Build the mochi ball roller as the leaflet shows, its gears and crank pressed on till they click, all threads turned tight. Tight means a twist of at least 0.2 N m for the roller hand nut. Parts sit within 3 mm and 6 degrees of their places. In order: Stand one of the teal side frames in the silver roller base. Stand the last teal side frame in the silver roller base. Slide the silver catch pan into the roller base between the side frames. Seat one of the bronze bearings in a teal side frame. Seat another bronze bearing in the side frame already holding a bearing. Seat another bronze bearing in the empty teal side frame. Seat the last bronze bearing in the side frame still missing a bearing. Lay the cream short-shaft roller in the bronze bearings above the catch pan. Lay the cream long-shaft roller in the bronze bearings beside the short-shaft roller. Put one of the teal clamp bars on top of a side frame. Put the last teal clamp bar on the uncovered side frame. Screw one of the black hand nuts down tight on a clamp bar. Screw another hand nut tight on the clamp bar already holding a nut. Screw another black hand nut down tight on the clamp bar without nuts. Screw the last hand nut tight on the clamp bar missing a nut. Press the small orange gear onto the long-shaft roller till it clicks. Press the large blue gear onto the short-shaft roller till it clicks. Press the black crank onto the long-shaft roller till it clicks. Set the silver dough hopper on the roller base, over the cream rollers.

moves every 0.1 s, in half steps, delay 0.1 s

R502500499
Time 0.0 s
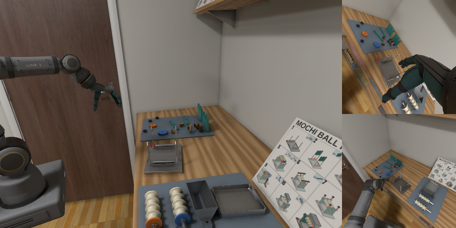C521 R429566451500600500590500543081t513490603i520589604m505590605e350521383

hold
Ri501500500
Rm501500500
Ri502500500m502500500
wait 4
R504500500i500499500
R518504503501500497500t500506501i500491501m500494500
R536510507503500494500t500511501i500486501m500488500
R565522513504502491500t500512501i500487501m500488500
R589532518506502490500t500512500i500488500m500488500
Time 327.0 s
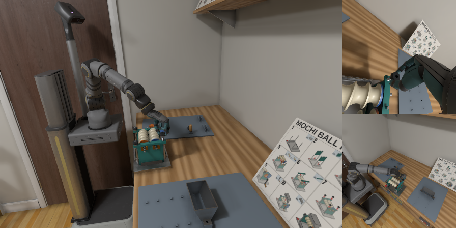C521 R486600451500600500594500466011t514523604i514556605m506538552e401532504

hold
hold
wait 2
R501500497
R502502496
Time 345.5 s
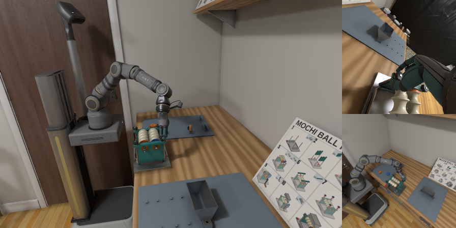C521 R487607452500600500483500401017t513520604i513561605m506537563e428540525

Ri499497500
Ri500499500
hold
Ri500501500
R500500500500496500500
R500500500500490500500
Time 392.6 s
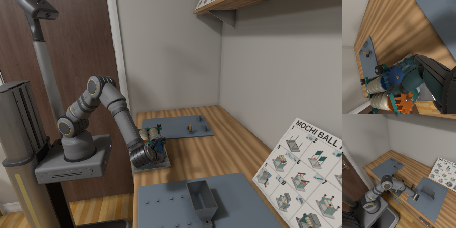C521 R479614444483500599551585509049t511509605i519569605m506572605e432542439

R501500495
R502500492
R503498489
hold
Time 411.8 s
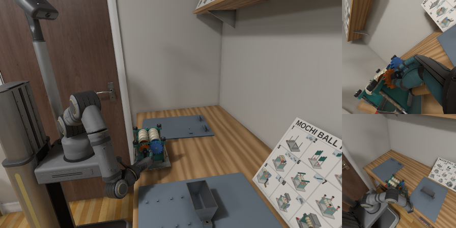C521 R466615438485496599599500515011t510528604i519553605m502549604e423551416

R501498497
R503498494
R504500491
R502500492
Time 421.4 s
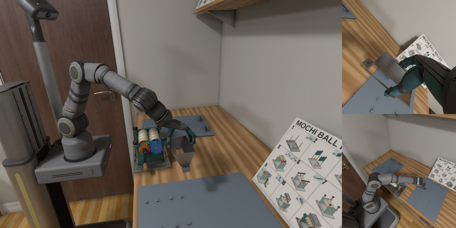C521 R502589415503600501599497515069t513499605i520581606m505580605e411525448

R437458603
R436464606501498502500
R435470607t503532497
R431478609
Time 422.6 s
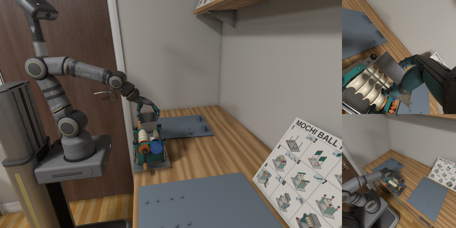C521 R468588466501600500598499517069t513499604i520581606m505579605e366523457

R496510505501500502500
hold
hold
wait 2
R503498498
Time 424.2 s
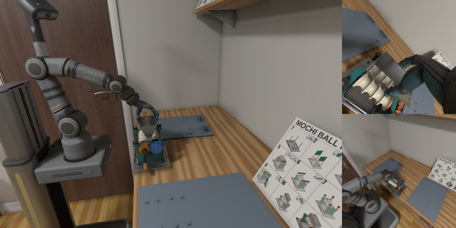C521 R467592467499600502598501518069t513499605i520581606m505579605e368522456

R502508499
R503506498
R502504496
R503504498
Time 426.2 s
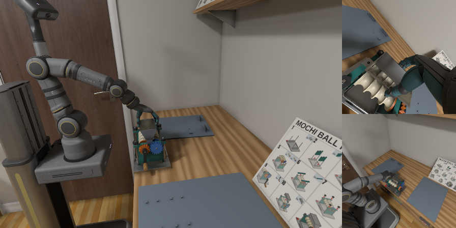C521 R467595467499600502598501518069t512498604i520581606m505580605e369522456

hold
Rt500529499i500487502m500485499
Rt500513501i500494501m500493500
Rt500499500i500501500m500501500
hold
Rt500499500i500502500m500502500
Rt500499500i500502500m500502500
Rt500497500i500503500m500504500
Rt500493499i500505499m500508500
Rt500495499
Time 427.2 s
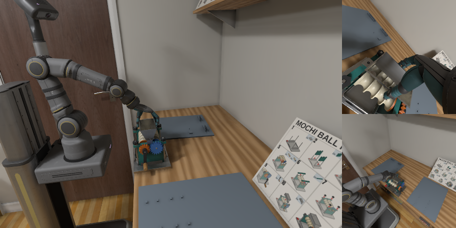C521 R467595467499600502598501518081t512493604i520587605m505586605e369522456

hold
hold
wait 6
Re502498483
Re503500466
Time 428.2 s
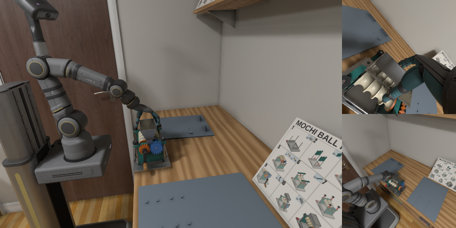C521 R467595467499600502598501518081t512490603i520589604m505590605e369522455

Re504500454
Re505504453
Re505506453
Re507508452
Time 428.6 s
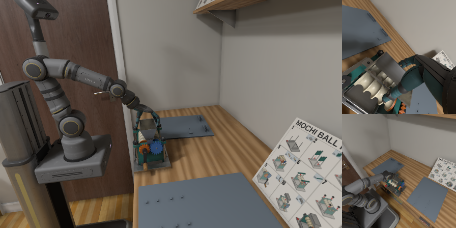C521 R467595467499600502598501518081t512490603i520589604m505590605e370522447

Re506508450
Re509510448
Re510512446
Re512516445
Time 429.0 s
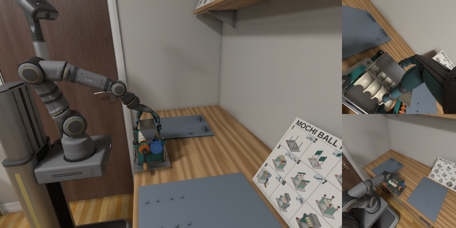C521 R467595467499600502598501518081t512490603i520589604m505590605e371524438

Re514520441
R502496499e516524440
R502480499e509520451
R499456498e499518466
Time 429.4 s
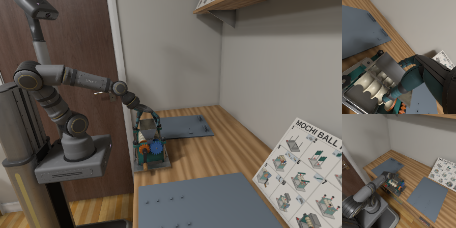C521 R467595467499600502598501518081t512490603i520589604m505590605e373528427

R492424498500498500500e485520470
R477398497500496500500e477526467
R451394491500498500500
R430408490501502502500
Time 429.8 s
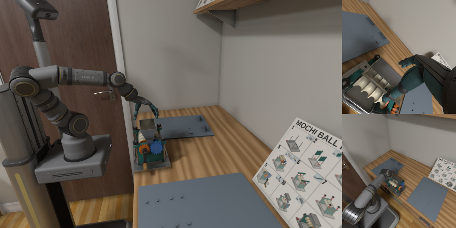C521 R465581466499600502598500520081t512490603i520589604m505590605e369532421

R430432490
R447454492
R472476495
hold
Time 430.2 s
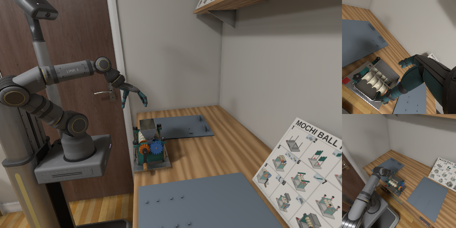C521 R453569465499600503598500518081t512490603i520589604m505590605e361538418

hold
hold
hold
hold
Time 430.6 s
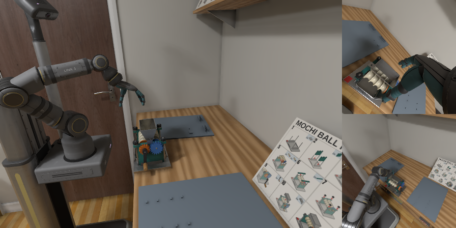C521 R452568465499600503598501518081t512490603i520589604m505590605e361538418

hold
hold
hold
hold
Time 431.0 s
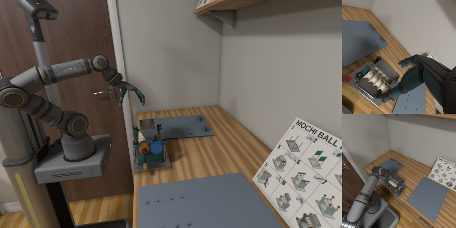C521 R452568465499600503598501518081t512490603i520589604m505590605e361538418

hold
hold
hold
hold
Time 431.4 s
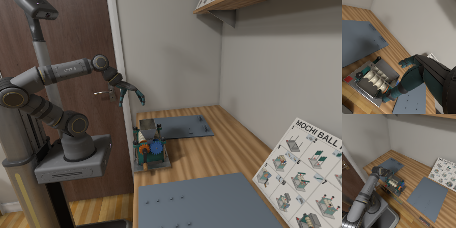C521 R452568465499600503598501518081t512490603i520589604m505590605e361538418

done
